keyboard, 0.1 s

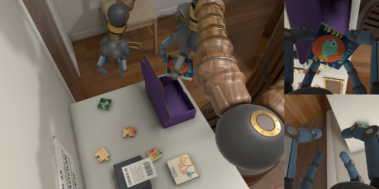R -187 765 737, -23 97 -3, -73 -20 -65, 69, tips 0 -44 179, 44 0 178, 0 44 178, -44 0 178. L 105 617 591, -18 98 3, 42 5 91, 97, tips 0 58 178, 58 0 179, 0 -59 179, -58 0 178. Base. Camera 902, -5 80 60, 100 6 0

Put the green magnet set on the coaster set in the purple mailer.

R> a6 f4 s17 i1 q4 l2 L> d2 f22 w5 k1 e1 l1 x15
